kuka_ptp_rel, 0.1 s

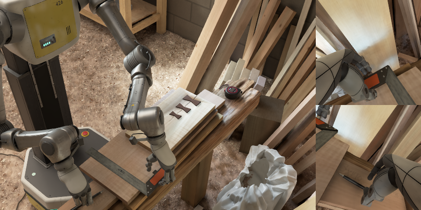R joints 7 20 -13 113 2 -83 33, 570 -327 805, 0 0 -100, 97 -24 0, 11, tips 17 32 122, 18 70 124, 7 47 80, -11 43 71. L joints 59 2 -53 60 32 -75 62, 716 -107 833, -25 -13 -96, -97 1 25, 50, tips 13 -18 134, 25 -84 135, 7 -85 135, -11 -44 71. Torso joints 753. Base. Camera 1196 -716 1893, -45 58 -68, 79 62 1

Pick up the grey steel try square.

R: PTP_REL {A1 -0.01, A2 0.02, A3 0.03, A4 -0.02, A5 0.05, A6 0.04, A7 -0.01}
R: GRIP(10.3)
L: PTP_REL {A1 0.19, A2 -0.17, A3 0.06, A4 -0.50, A5 0.37, A6 0.16, A7 -0.35}
L: GRIP(50.3)
